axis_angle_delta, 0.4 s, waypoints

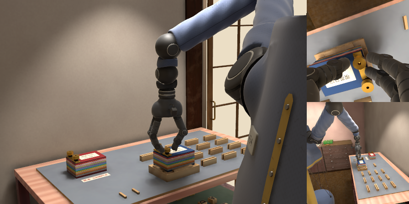R 239 -689 133, 0 0 -100, 99 14 1, 28, tips 0 -26 177, 15 25 178, -15 24 178. Base. Camera 381 585 552, -7 -98 -20, -100 8 -2

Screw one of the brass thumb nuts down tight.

position: 0.1 -0.2 0.0; rotation: -0.01 0.00 1.00 45.4; gripper: 2.8; thumb: 0.0 0.0 0.0; index: 0.0 0.0 0.0; middle: 0.0 0.0 0.0
base: 0.0 0.0 0.0
